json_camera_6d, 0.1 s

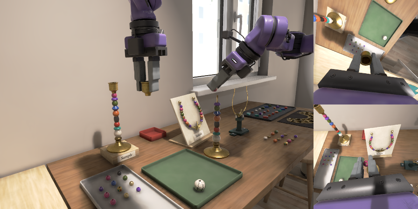R 186 -62 651, -53 62 58, 61 -20 77, 18. L -23 -46 509, 4 98 22, 82 9 -57, 30. Base. Camera 332, -5 -98 -22
{"right": {"position": [0.186, -0.062, 0.651], "rotation": [-0.591, -0.759, 0.274, 0.608, -0.196, 0.769], "gripper": 0.018}, "left": {"position": [-0.023, -0.046, 0.509], "rotation": [0.577, -0.202, 0.791, 0.815, 0.090, -0.572], "gripper": 0.030}, "base": [0.000, 0.000, 0.000]}

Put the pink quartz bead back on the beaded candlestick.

{"right": {"position": [0.200, -0.056, 0.664], "rotation": [-0.593, -0.756, 0.277, 0.613, -0.201, 0.764], "gripper": 0.014}, "left": {"position": [-0.023, -0.046, 0.509], "rotation": [0.577, -0.202, 0.791, 0.815, 0.090, -0.572], "gripper": 0.000}, "base": [0.000, 0.000, 0.000]}
